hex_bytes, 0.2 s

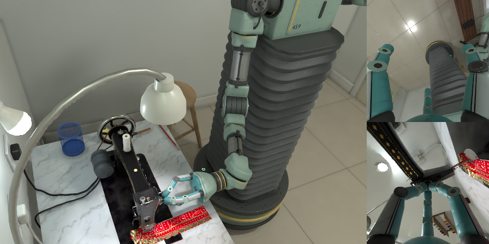R 8 799 537, -91 -1 -41, 35 49 -79, 5, tips 0 -10 146, 10 5 146, -9 5 147. L 602 472 700, 0 100 0, -91 0 -41, 142, tips 0 82 147, 71 -41 147, -71 -41 147. Camera 923, 5 68 73, 100 -7 0

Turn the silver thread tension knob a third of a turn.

7FC7FF7FF7FB7E6AB7FD68008008008008008008008008008007FF800800800800000800800800800800800800800800
